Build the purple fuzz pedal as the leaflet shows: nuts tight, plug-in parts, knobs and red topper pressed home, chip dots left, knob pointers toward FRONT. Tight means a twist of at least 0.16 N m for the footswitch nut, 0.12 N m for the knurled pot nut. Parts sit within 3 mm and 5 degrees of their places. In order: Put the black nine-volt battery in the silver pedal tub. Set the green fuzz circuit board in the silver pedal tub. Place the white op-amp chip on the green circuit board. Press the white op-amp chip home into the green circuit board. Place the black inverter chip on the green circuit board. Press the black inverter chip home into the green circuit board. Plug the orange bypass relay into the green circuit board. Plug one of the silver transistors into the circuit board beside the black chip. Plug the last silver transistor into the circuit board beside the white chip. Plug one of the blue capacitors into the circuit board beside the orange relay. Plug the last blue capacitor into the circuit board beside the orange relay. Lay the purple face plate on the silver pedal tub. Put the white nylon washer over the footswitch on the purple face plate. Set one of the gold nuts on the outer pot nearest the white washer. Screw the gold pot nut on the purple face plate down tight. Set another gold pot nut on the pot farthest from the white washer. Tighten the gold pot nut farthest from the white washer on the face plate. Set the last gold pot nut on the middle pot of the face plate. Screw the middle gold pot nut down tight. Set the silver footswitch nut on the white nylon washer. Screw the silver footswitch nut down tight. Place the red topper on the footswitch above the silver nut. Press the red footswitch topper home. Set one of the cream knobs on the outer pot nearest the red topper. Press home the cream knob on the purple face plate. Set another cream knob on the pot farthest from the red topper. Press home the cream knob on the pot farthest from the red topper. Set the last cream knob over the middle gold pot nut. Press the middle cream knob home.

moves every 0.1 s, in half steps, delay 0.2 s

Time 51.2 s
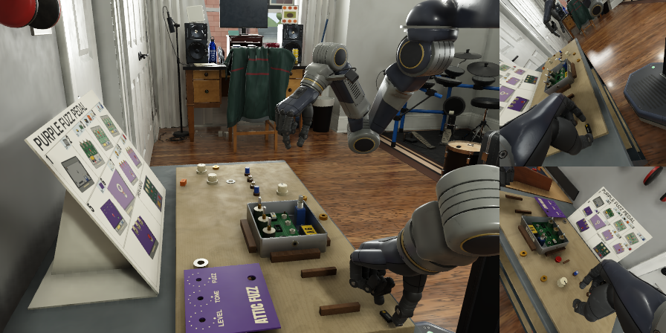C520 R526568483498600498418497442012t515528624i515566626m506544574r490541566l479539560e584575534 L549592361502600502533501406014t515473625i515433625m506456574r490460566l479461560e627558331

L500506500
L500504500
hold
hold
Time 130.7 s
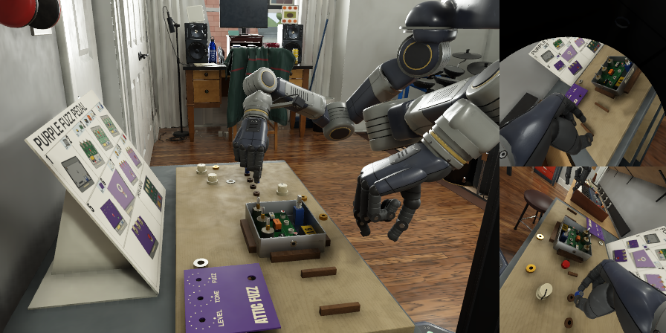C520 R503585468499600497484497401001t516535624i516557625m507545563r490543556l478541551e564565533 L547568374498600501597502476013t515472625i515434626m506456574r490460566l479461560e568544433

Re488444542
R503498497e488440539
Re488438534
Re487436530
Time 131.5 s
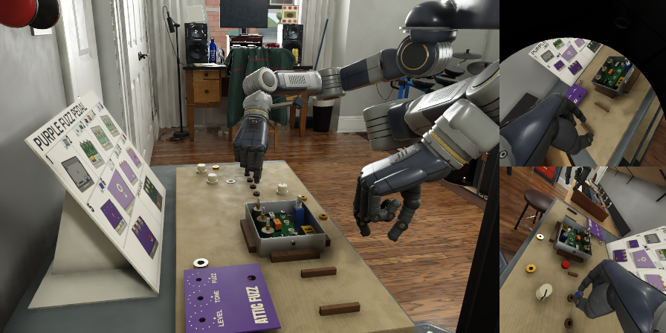C520 R503584468499600498483498401001t516535624i516557625m507545563r490543556l478541551e559540550 L547568374498600501597502476013t515472625i515434626m506456574r490460566l479461560e568544433

R518460452500546500500e489462503
R522470439500558500500e480470491
R523482438500564500500e471482478
R523492438500564500500
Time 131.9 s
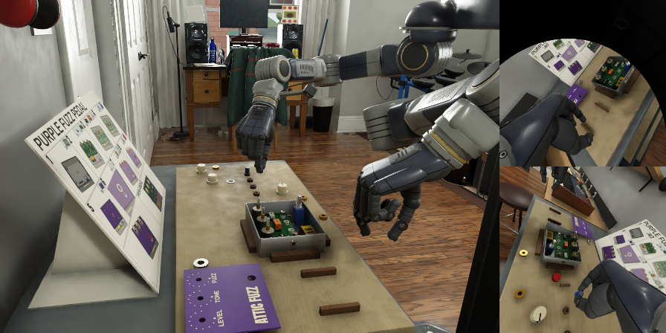C520 R506575461499600498459498409001t516535624i516557625m507545563r490543556l478541551e557531552 L547568374498600501597502476013t515472625i515434626m506456574r490460566l479461560e568544433

R522498437500564500500
R523498432500570500500
R524498427499576501500
R525502423499580501500e427512359
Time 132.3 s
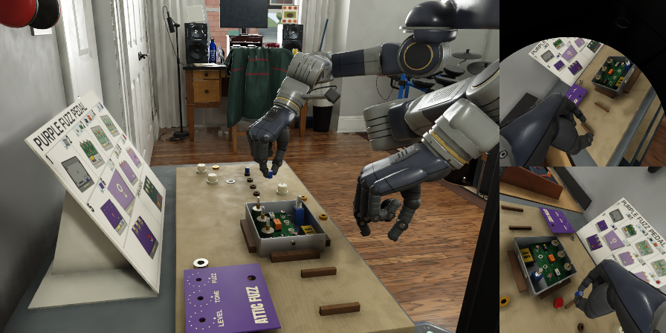C520 R511574448499600500421499438001t516535624i516557625m507545563r490543556l478541551e548528544 L547568374498600500597502476013t515472625i515434626m506456574r490460566l479461560e568544433

R526508418500586500500e436508331
R526524427501578501500
R519532451501552501500
R509522480500524500500
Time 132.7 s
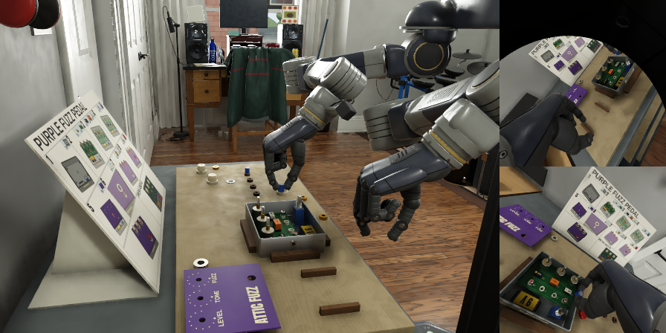C520 R516575430498600500400498494001t516535624i516557625m507545563r490543556l478541551e533530514 L546568374498600500597502476013t515472625i515434626m506456574r490460566l479461560e568544433

R503506497
hold
R501500501
hold
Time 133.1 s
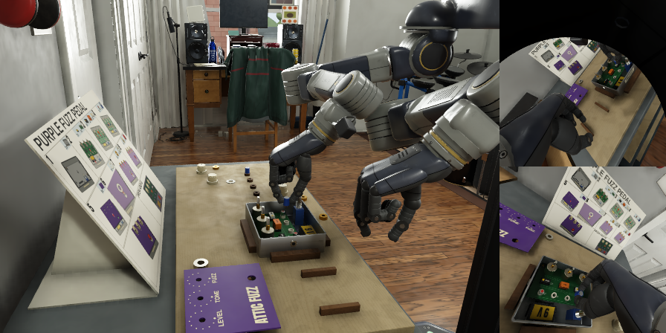C520 R518579426497600500401497511001t516535624i516557625m507545563r490543556l478541551e532533500 L547568374498600501597502476013t515472625i515434626m506456574r490460566l479461560e568544433

hold
hold
R501500501
hold
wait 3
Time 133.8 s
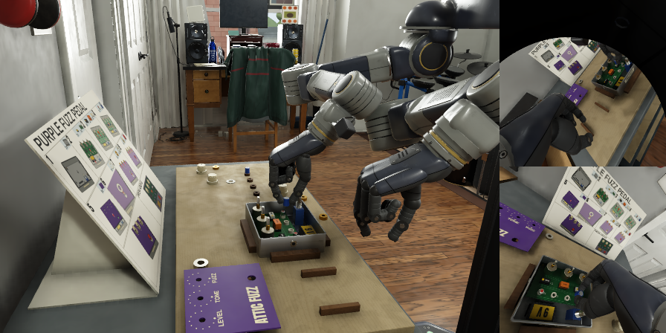C520 R517580426498600500401498511001t516535624i516557625m507545563r490543556l478541551e532534500 L547568374498600501597503476013t515472625i515434626m506456574r490460566l479461560e568544433

L497496497499500501500
L492492494497500503500e499506493
L486488491497500506500e499512490
L480484488496500507500e499516487
L476480487491502508500e500520483
L472476486491502508500e499524482
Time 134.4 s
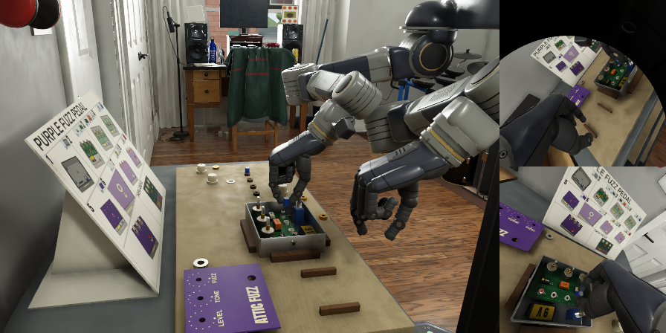C520 R517579426498600500401498511001t516535624i516557625m507545563r490543556l478541551e532534500 L544567373495600499597504476013t515472625i515434626m506456574r490460566l479461560e567545432

L468474487493502510500e499526476
L463472491491504511500e503532472
L462472495490506510500e505536468
L460474502491508508500e506538466
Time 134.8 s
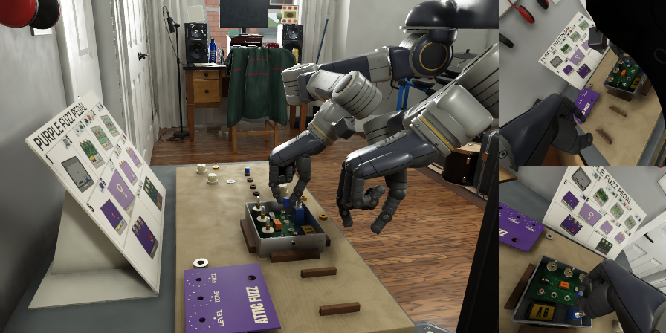C520 R517579426498600500401498511001t516535624i516557625m507545563r490543556l478541551e532534500 L538562370489599493596509474013t515472625i515434626m506456574r490460566l479461560e567550427

L459476509493510507500e508538462
L459482518493512504500e512540458
Rt502512496i501490497l500501500 L463492528494514500500e516544456
L467502538497516497500e520544455
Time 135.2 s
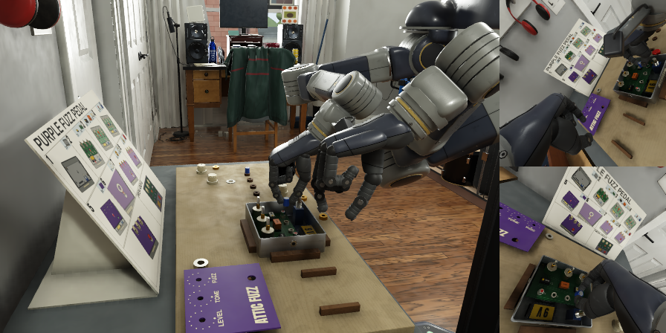C520 R517579426498600500401498511001t516535624i516557625m507545563r490543556l478541551e532534500 L528556370483598487594512467013t515472625i515434626m506456574r490460566l479461560e568558420

L471516548499518493500e525544454
L478530555502520487500e529542452
L488532551506516486500e527538448
L494510525511500494500e521530438
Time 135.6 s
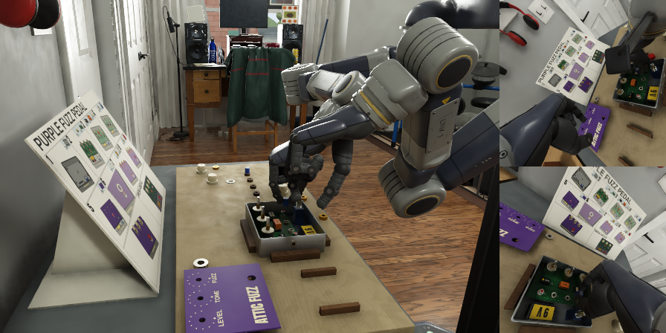C520 R517579426498600500401498511001t516536623i516558625m507545563r490543556l478542551e532534500 L520556378485598486590508456013t515472625i515434626m506456574r490460566l479461560e573567410

L496478493515482507500e508518428
L499454473517474514500e502508422
Rt501510497i502488496 L500448472515476516500e504502421
L505452476514480514500e508500422
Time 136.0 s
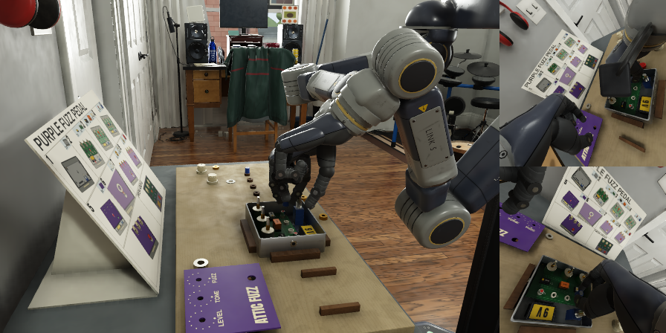C520 R517580426498600500401498511001t516536623i516558625m507545563r490543556l478542551e532534500 L518559383489599493590507456012t515472625i515434626m506456574r490460566l479461560e577573396

L510458482514482511500e514498422
L511458486511486511500e518496421
L509454489504492516500e518488421
L507450490497498517500e518482418
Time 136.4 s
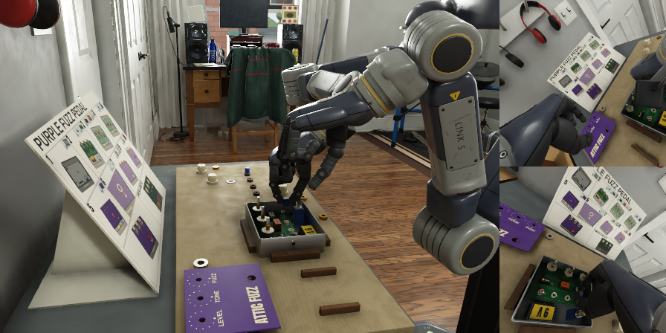C520 R517580426498600500401498511001t516536624i516558625m507545563r490543556l478542551e532534500 L518548378479598501594521473012t515472625i515434626m506456574r490460566l479461560e579573379

L511456492493502515500e522476417
L516468496491504511500e529476418
L520482497491504506500e536474423
L524496499492504500500e540474427
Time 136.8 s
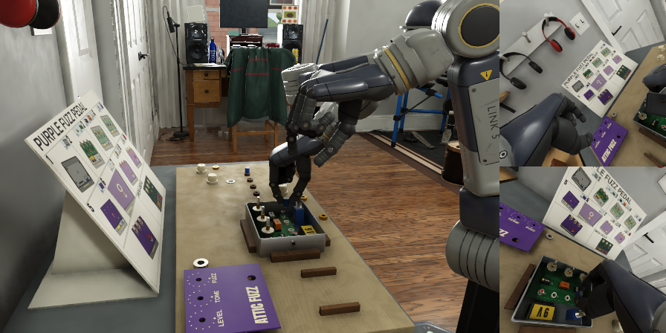C520 R518579426498600500401498511001t516536624i516558625m507545563r490543556l478542551e532533500 L519538376468595499592531475012t515472625i515434626m506456574r490460566l479461560e583570361

L528508500494504497500e549474433
L528518500496504493500e552474438
L533526499496502490500e556474446
L535532499499500487500e557476453
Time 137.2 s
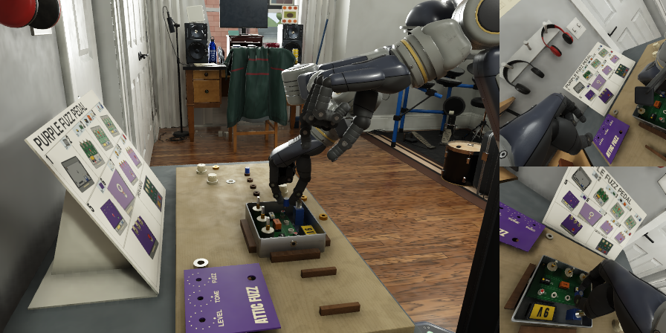C520 R518580426498600500401498511001t516536624i516558625m507545563r490543556l478542551e532534500 L524537375467594494591530470012t515472625i515434626m506456574r490460566l479461560e592564345

L535534499503500486500e557476458
L537536498504500484500e554476464
L537538498503498483500e551478470
L535536499503498483500e547478477
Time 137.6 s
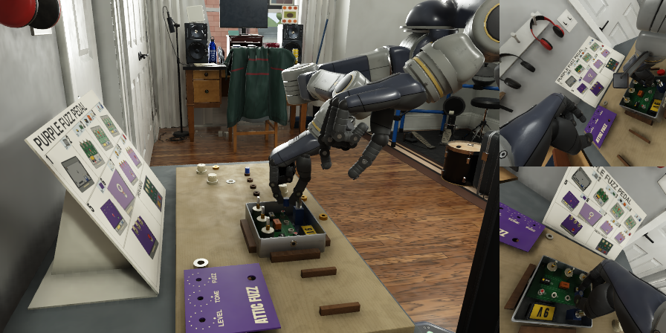C520 R518580426498600500401498511001t516536624i516558625m507545563r490543556l478542551e532533500 L531545375476597494593522470012t515472625i515434626m506456574r490460566l479461560e605558334

Rt500511496i502489496 L534532498504496484500e545480481
L533530499506496486500e541484485
L528526500504498487500e533486488
L524520502504498490500e527488490
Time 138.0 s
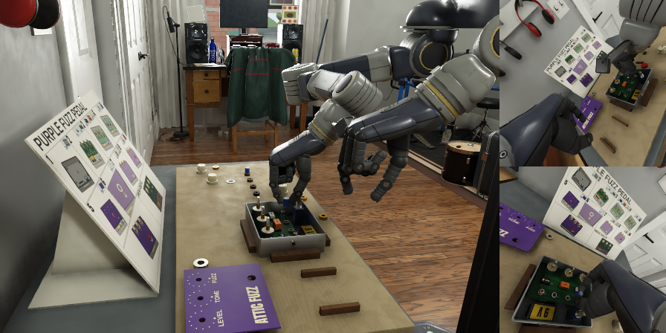C520 R518579426498600500401498511001t516536624i516558625m507545563r490543556l478542551e532533500 L540553374488599497595511472012t515472625i515434626m506456574r490460566l479461560e616553329

L521516502504496493500e523488495
L516510502503498494500e516494496
L510506502501500496500e507498499
hold
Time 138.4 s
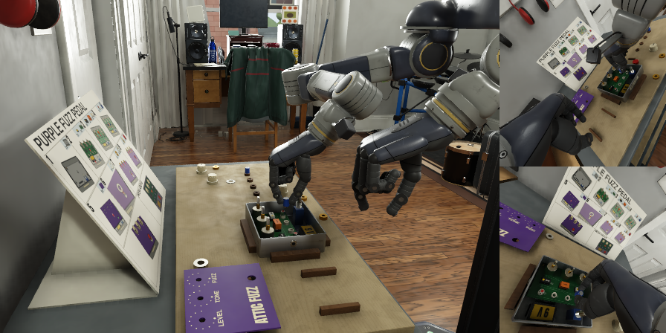C520 R518580426498600500401498511001t516536623i516558625m507545563r490543556l478542551e532534500 L545558374496600500597504475012t515472625i515434626m506456574r490460566l479461560e624551327

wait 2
L501498501
hold
L501496504
hold
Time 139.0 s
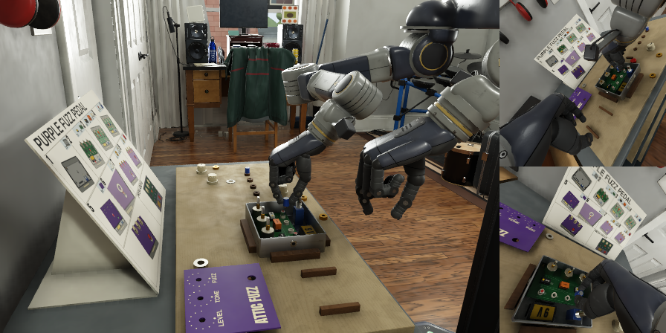C520 R518580426498600501401498511001t516536623i516558625m507545563r490543556l478542551e532534500 L546559374498600501597503475012t515472625i515434626m506456574r490460566l479461560e625551326

hold
hold
R504506499500506500500
R507516493500510500500
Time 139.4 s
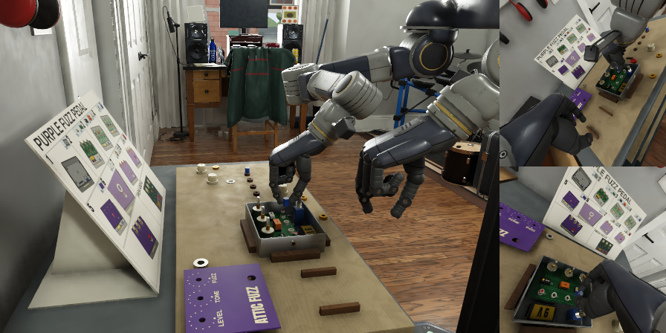C520 R518580426498600500401498511001t516536623i516558625m507545563r490543556l478542551e532534500 L546559374498600501597503475012t515472625i515434626m506456574r490460566l479461560e624550326

R506524494500508500500
R501524499
R501516501
hold
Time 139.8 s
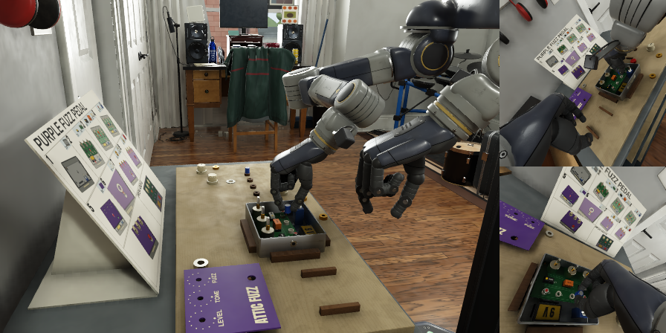C520 R518584425498600501401498516001t516536623i516558625m507545563r490543556l478542551e533536497 L546559374498600501597503475012t515472625i515434626m506456574r490460566l479461560e624550326

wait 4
R500498503
hold
hold
hold
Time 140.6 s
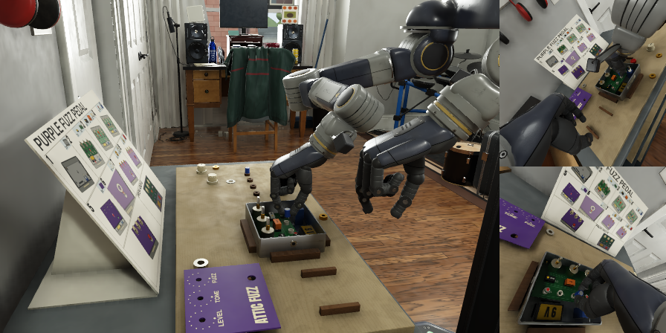C520 R518585425498600501401498516001t516536623i516558625m507545563r490543556l478542551e533537497 L546559374498600501597503475012t515472625i515434626m506456574r490460566l479461560e624550326

R501502501
R501504501501500501500
R501506501
R501504501
R501504501
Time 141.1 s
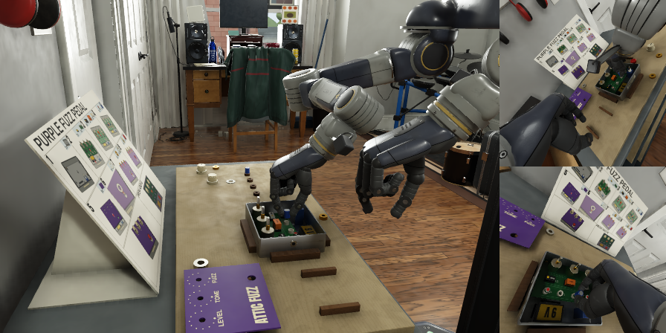C520 R518586425497600501401497516001t516536623i516558625m507545563r490543556l478542551e533537497 L546559374498600501597503475012t515472625i515434626m506456574r490460566l479461560e624550326

hold
R503504503
hold
R501502501
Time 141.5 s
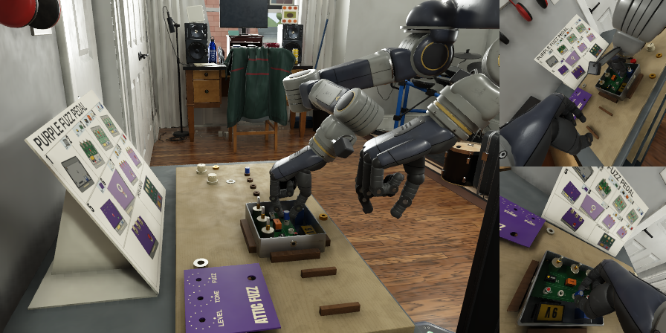C520 R518586425497600501401497516001t516536623i516558625m507545563r490543556l478542551e533537497 L546559374498600501597503475012t515472625i515434626m506456574r490460566l479461560e624550326

hold
hold
R503502500t500512496i502486495
Rt501515495i503483494e499496499
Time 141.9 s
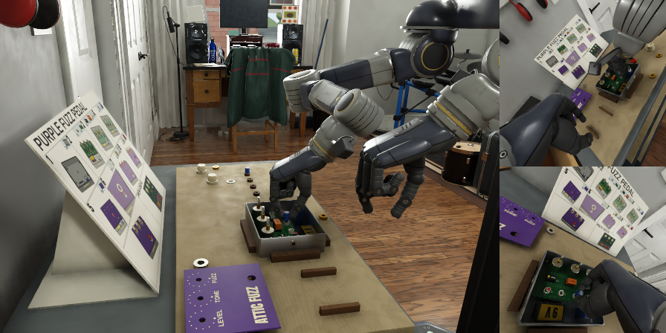C520 R518587425497600501401497516001t516536623i516558625m507545563r490543556l478542551e533538497 L546559374498600501597503475012t515472625i515434626m506456574r490460566l479461560e624550326

R504506501
R504508501i503483493
R504510501
R503512500
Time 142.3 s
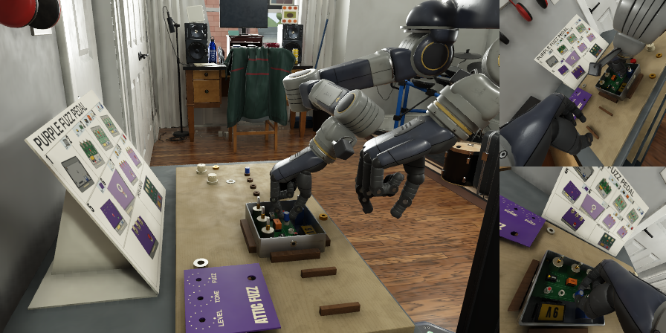C520 R518587425497600501401497516000t516537623i517558626m507545563r490543556l478542551e533537497 L546559374498600501597503475012t515472625i515434626m506456574r490460566l479461560e624550326

R504512501
R503512503
R503514503
hold
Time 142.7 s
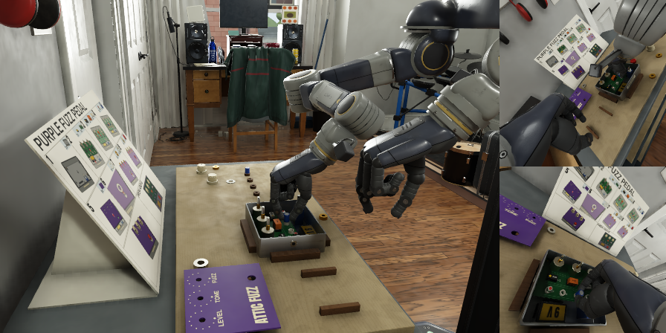C520 R518588425497600501401497516000t515536623i517558625m507545563r490543556l478542551e533538497 L546559374497600501597503475012t515472625i515434626m506456574r490460566l479461560e624550326

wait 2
R503508503
R503506503
R503502500
R503500500t503515495
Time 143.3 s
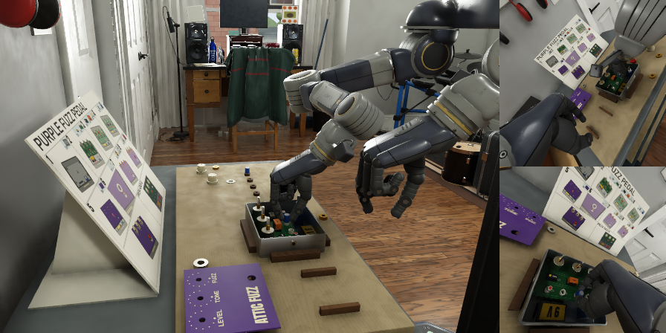C520 R518588425497600501401497516000t515536623i517558625m507545563r490543556l478542551e533538497 L546559374498600501597503475012t515472625i515434626m506456574r490460566l479461560e624550326

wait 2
Rt501508497i501492497
Rt499500500i500499500
Rt500498500i500501500
Rt500498500i500502500
hold
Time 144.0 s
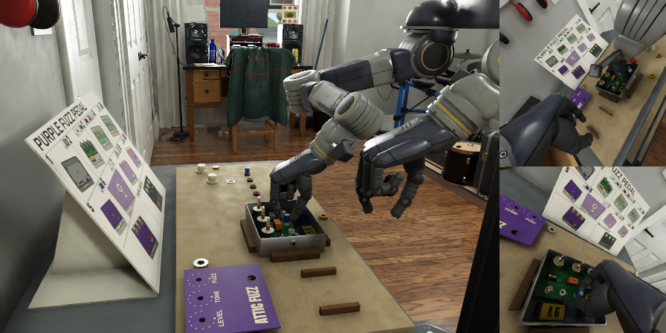C520 R518588425497600501401497516002t515535623i516558625m507545563r490543556l478542551e533538497 L546559374498600501597503475012t515472625i515434626m506456574r490460566l479461560e624550326

hold
hold
R501496504
R500492503
R501486501
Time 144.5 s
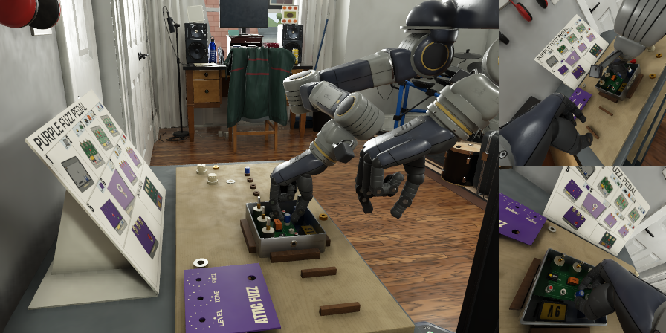C520 R518588424497600501401497516004t515534623i516560625m507545563r490543556l478542551e533538497 L546559374498600501597503475012t515472625i515434626m506456574r490460566l479461560e624550326

R501482501
R501476501i500501500m500500501r500500501l500500501
R501480501t500499500m500499503r500499502l500499502e496486499
Rt500498501i499501500m500500504r500497504l500499502
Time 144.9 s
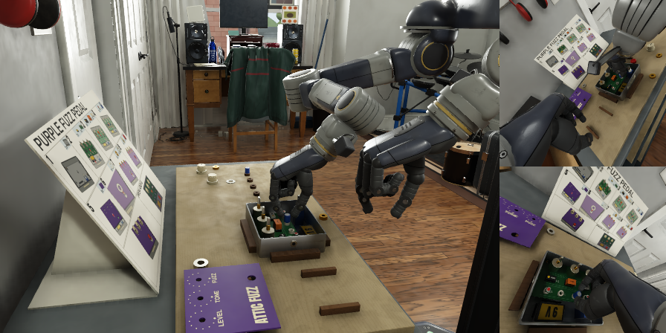C520 R518585425497600501401497516005t515533623i516560625m507545563r490543556l478542551e533537497 L546559374498600501597503475012t515472625i515434626m506456574r490460566l479461560e624550326

Ri499501500m500497505r500498506l501498505
Ri499501500m499499506r500499505l501499504
Rm499501504r500500504l500500503
Rt500505500i500495500m500501505r500500504l501499504
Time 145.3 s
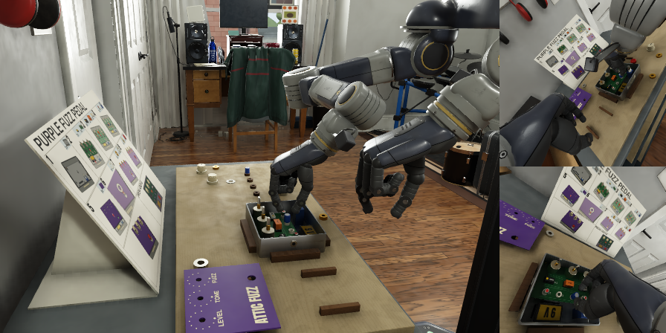C520 R518583425497600501401497516006t515531624i516562625m507543568r490540562l478540555e532535497 L546559374498600501597503475012t515472625i515434626m506456574r490460566l479461560e624550326

R503502503i500495500m500500504l501499503
Rt500505500i500495500
Rt500505500i500495500
Rt500504500i500495500
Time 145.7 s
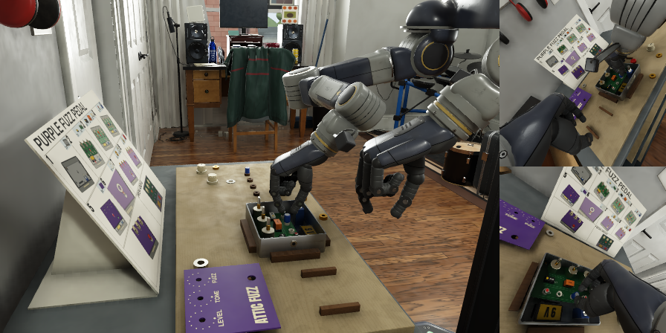C520 R518584425497600501401497516000t515536624i516558626m506543574r490540566l479539559e533536497 L546559374498600501597503475012t515472625i515434626m506456574r490460566l479461560e624550326

R501500501t500505500i501494500
R501502501t500502500i500497500
R501504501t501506498i501493498m500500499r500500499l500500499
R501506501t501511496i502488496m500500497r500500497l500500498
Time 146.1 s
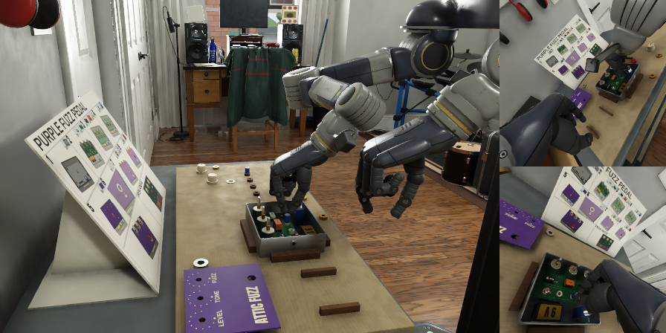C520 R518584425497600501401497516000t515540625i516553626m506543574r490540566l479539560e533536497 L546559374498600501597503475012t515472625i515434626m506456574r490460566l479461560e624550326

R500508503l501500497
R501510504t502514495i503486494m500500497r500500497
R501514504t502515495i503485494m500500497r500500497l501501497
R501514501m500500497r500500497
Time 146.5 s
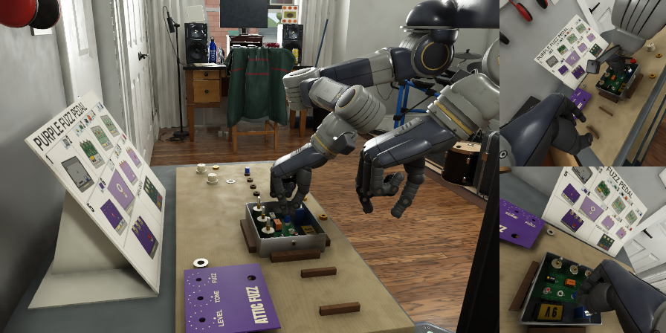C520 R518585425497600501401497516000t515541624i517551626m506543571r490540564l479539557e533536497 L546559374497600501597503475012t515472625i515434626m506456574r490460566l479461560e624550326

R501516501499500499500m500500497r500500497l500500498
R500512500m500500497r500500497l500500498
R501508499m500500497l500500498
R503502500m500500497r500501497l500501498
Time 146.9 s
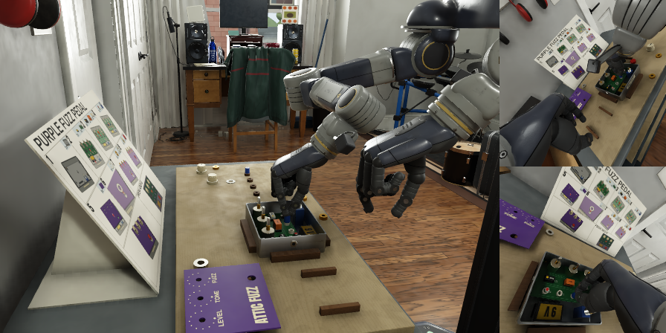C520 R518585425497600500401497516000t516542624i521551626m506544567r490540560l479540554e533537497 L547559374497600501597503475012t515472625i515434626m506456574r490460566l479461560e624550326

R501494501
R501486501m500501498l500501499
R501476501r499501499l500501499
R503470500m500501499e494480497
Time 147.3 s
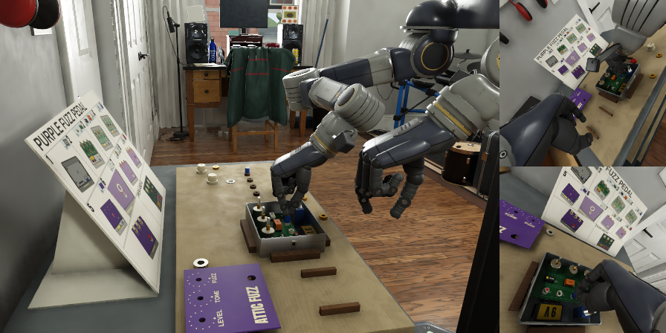C520 R518584425498600501401497516000t516543624i522551626m506544564r490541557l479541552e533537497 L546559374498600501597502475012t515472625i515434626m506456574r490460566l479461560e624550326

R501466501r500502499
R501470501
hold
R501496501
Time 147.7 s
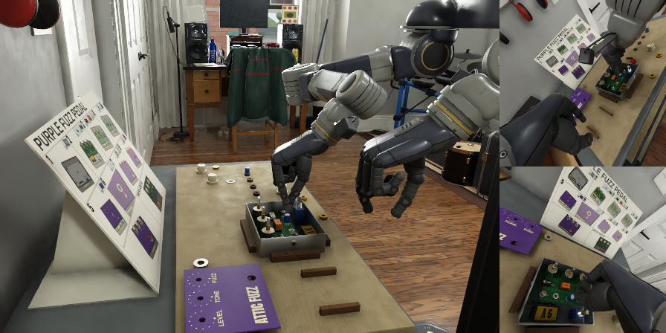C520 R518578425497600501401497516000t516543624i522551626m506545563r490542556l478542551e532533497 L546559374498600501597503475012t515472625i515434626m506456574r490460566l479461560e624550326

Rt500510496i497489495m500501499r499501499l500501499
Rt499503499i496497499
R498492513500492500500t500501499i498498499m500500501r499500500l500500501
R494480534500478500500t500495499i499504500m500499505r500499502l501498503
